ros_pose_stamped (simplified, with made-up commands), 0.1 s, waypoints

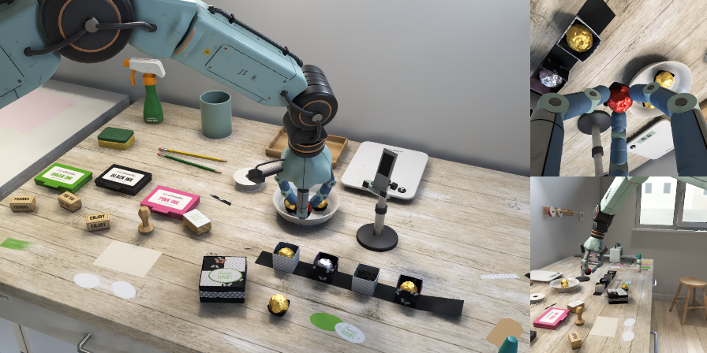R 644 66 101, 12 22 -97, 48 84 25, 25, tips 0 -19 146, 18 11 146, -18 10 147. Camera 243 -721 740, 32 77 -55, 93 -38 1
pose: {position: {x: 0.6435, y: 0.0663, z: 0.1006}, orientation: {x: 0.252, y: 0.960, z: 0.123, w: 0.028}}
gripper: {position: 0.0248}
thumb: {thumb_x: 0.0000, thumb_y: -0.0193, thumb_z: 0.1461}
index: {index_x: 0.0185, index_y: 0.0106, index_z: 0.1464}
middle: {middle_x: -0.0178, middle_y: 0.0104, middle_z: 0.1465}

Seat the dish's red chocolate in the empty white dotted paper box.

pose: {position: {x: 0.6446, y: 0.0376, z: 0.1002}, orientation: {x: 0.277, y: 0.955, z: 0.103, w: 0.023}}
gripper: {position: 0.0105}
thumb: {thumb_x: 0.0000, thumb_y: -0.0151, thumb_z: 0.1445}
index: {index_x: 0.0132, index_y: 0.0081, index_z: 0.1442}
middle: {middle_x: -0.0117, middle_y: 0.0069, middle_z: 0.1438}
